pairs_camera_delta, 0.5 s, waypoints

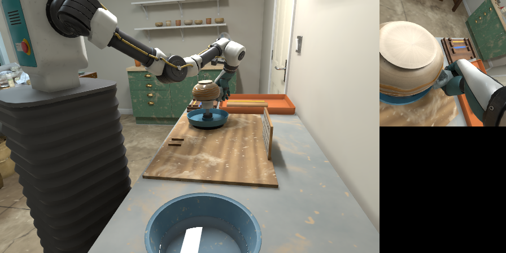R 159 -133 1140, 15 97 19, -49 -9 87, 0, tips 15 47 121, 23 59 125, 4 56 125, -13 51 122, -28 54 109. Base. Camera 412, -5 -93 -36

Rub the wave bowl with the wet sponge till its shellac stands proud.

position x=+18 y=+19 z=-45 rotation rx=+0.7 ry=+11.0 rz=+4.3 thumb thumb_x=+3 thumb_y=+20 thumb_z=-10 index index_x=-2 index_y=-17 index_z=-7 middle middle_x=+0 middle_y=-8 middle_z=-4 | base forward=+0 left=+0 turn_left=+0.0
